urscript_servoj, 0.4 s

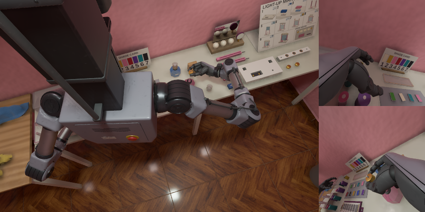R joints -11 58 98 131 -60 2, 386 -313 156, -26 94 -24, 96 22 -18, 8, tips 15 30 124, 22 62 125, 5 45 63, -12 43 55, -28 40 51. L joints -49 29 138 11 -23 76, 319 251 142, 41 -71 -57, -87 -50 0, 80, tips 15 1 124, 25 -94 126, 5 -95 125, -11 -40 66, -27 -38 60. Torso joints 443. Base. Camera -303 -213 1148, 43 8 -90, 0 -100 -9
servoj([-0.1965, 1.0123, 1.7111, 2.2799, -1.0394, 0.0397]) # right
rq_move(233) # right
set_thumb([0.015, 0.030, 0.124]) # right
set_index([0.022, 0.062, 0.125]) # right
set_middle([0.005, 0.045, 0.063]) # right
set_ring([-0.012, 0.043, 0.055]) # right
set_little([-0.028, 0.040, 0.051]) # right
servoj([-0.8518, 0.5016, 2.4088, 0.1856, -0.4038, 1.3289]) # left
rq_move(42) # left
set_thumb([0.015, 0.001, 0.124]) # left
set_index([0.025, -0.094, 0.126]) # left
set_middle([0.005, -0.095, 0.125]) # left
set_ring([-0.011, -0.040, 0.066]) # left
set_little([-0.027, -0.038, 0.060]) # left
set_torso([0.443])
set_base([0.000, 0.000, 0.0000])

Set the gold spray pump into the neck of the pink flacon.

servoj([-0.1889, 0.9861, 1.6783, 2.2899, -1.0764, 0.0155]) # right
rq_move(255) # right
set_thumb([0.017, 0.041, 0.121]) # right
set_index([0.021, 0.052, 0.121]) # right
set_little([-0.027, 0.040, 0.051]) # right
servoj([-0.8520, 0.5027, 2.4084, 0.1846, -0.4027, 1.3306]) # left
rq_move(41) # left
set_little([-0.027, -0.037, 0.060]) # left
set_base([0.000, 0.000, 0.0003])
